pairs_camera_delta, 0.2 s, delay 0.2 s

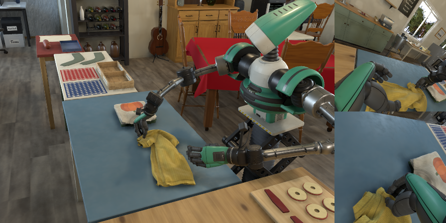R -118 124 1449, 16 94 31, -79 -6 60, 0, tips 17 44 121, 21 59 125, 4 58 125, -13 55 122, -28 57 109. L 120 135 1095, -35 -7 93, 93 -14 34, 59, tips 15 -10 124, 21 -84 125, 4 -84 125, -13 -84 121, -28 -87 109. Base. Camera 1596, 4 -89 -46

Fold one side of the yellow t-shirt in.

R: position x=+5 y=-18 z=-12 rotation rx=+1.1 ry=-1.7 rz=+1.1 thumb thumb_x=+0 thumb_y=+10 thumb_z=-4 index index_x=+0 index_y=-10 index_z=-3 middle middle_x=+0 middle_y=-3 middle_z=-1 ring ring_x=+0 ring_y=+0 ring_z=+0 little little_x=+0 little_y=-1 little_z=+0 | L: grip=+1 thumb thumb_x=+0 thumb_y=+0 thumb_z=+0 index index_x=+0 index_y=+0 index_z=+0 middle middle_x=+0 middle_y=+0 middle_z=+0 ring ring_x=+0 ring_y=+0 ring_z=+0 | base forward=+0 left=+0 turn_left=+0.0
